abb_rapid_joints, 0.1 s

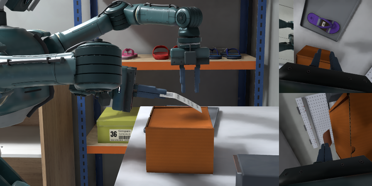R joints 96 19 -105 132 9 -111 18, 460 -42 169, 99 -2 -14, -14 1 -99, 0. L joints 118 23 -115 74 118 -85 -45, 542 135 154, 2 0 -100, 100 1 2, 28. Torso joints 248. Base. Camera 477 -1039 346, -7 98 -17, 100 7 -1
T_ROB_R: MoveAbsJ [95.7,19.4,-104.7,132.1,9.4,-111.1,17.6], vmax, fine, tool0;
T_ROB_R: g_MoveTo 0.0;
T_ROB_L: MoveAbsJ [118.4,23.0,-114.9,74.3,117.8,-84.7,-45.0], vmax, fine, tool0;
T_ROB_L: g_MoveTo 28.0;
Set_torso [248.1];
Set_base [0.0,0.0,0.0];

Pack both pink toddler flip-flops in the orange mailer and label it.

T_ROB_R: MoveAbsJ [95.6,19.1,-104.7,132.0,9.3,-111.3,17.5], vmax, fine, tool0;
T_ROB_L: MoveAbsJ [118.4,23.0,-114.9,74.4,117.8,-84.6,-45.0], vmax, fine, tool0;
Set_base [-0.1,0.1,0.0];
